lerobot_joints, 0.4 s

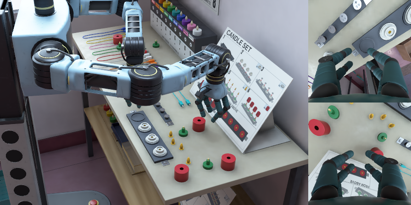R joints 88 28 -93 69 90 -86 -89, 575 -163 110, 0 0 -100, -63 77 0, 25, tips 19 -21 131, 19 21 131, -19 21 131, -19 -21 131. L joints 83 24 -98 118 -102 83 -19, 337 16 70, 1 -1 -100, -41 -91 1, 34, tips 19 25 131, 19 -25 131, -19 -25 131, -19 25 131. Torso joints 678. Base. Camera 207 -1400 1015, 11 82 -56, 99 -14 0
{"right_j1.pos": 87.9, "right_j2.pos": 28.0, "right_j3.pos": -93.0, "right_j4.pos": 68.8, "right_j5.pos": 89.7, "right_j6.pos": -85.6, "right_j7.pos": -88.5, "right_grip.pos": 23, "right_thumb_x.pos": 18.6, "right_thumb_y.pos": -20.8, "right_thumb_z.pos": 131.4, "right_index_x.pos": 18.6, "right_index_y.pos": 20.7, "right_index_z.pos": 130.9, "right_middle_x.pos": -18.6, "right_middle_y.pos": 20.7, "right_middle_z.pos": 130.7, "right_ring_x.pos": -18.6, "right_ring_y.pos": -20.6, "right_ring_z.pos": 131.2, "left_j1.pos": 82.5, "left_j2.pos": 23.9, "left_j3.pos": -97.6, "left_j4.pos": 117.7, "left_j5.pos": -101.8, "left_j6.pos": 83.3, "left_j7.pos": -18.9, "left_grip.pos": 30, "left_thumb_x.pos": 18.6, "left_thumb_y.pos": 24.7, "left_thumb_z.pos": 131.5, "left_index_x.pos": 18.6, "left_index_y.pos": -25.3, "left_index_z.pos": 130.8, "left_middle_x.pos": -18.6, "left_middle_y.pos": -24.8, "left_middle_z.pos": 131.1, "left_ring_x.pos": -18.6, "left_ring_y.pos": 24.9, "left_ring_z.pos": 131.1, "t1.pos": 678.4, "forward.pos": 0.0, "left.pos": 0.0, "turn_left.pos": 0.0}

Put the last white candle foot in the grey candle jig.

{"right_j1.pos": 87.9, "right_j2.pos": 28.0, "right_j3.pos": -93.0, "right_j4.pos": 68.8, "right_j5.pos": 89.7, "right_j6.pos": -85.7, "right_j7.pos": -88.5, "right_grip.pos": 23, "right_thumb_x.pos": 18.6, "right_thumb_y.pos": -20.6, "right_thumb_z.pos": 131.2, "right_index_x.pos": 18.6, "right_index_y.pos": 21.3, "right_index_z.pos": 130.7, "right_middle_x.pos": -18.6, "right_middle_y.pos": 21.1, "right_middle_z.pos": 130.8, "right_ring_x.pos": -18.6, "right_ring_y.pos": -21.2, "right_ring_z.pos": 131.0, "left_j1.pos": 82.5, "left_j2.pos": 46.0, "left_j3.pos": -100.8, "left_j4.pos": 129.6, "left_j5.pos": -104.7, "left_j6.pos": 81.0, "left_j7.pos": -28.6, "left_grip.pos": 30, "left_thumb_x.pos": 18.5, "left_thumb_y.pos": 24.6, "left_thumb_z.pos": 131.5, "left_index_x.pos": 18.6, "left_index_y.pos": -25.5, "left_index_z.pos": 130.8, "left_middle_x.pos": -18.6, "left_middle_y.pos": -24.8, "left_middle_z.pos": 131.2, "left_ring_x.pos": -18.6, "left_ring_y.pos": 24.9, "left_ring_z.pos": 131.2, "t1.pos": 678.4, "forward.pos": 0.0, "left.pos": 0.0, "turn_left.pos": 0.0}
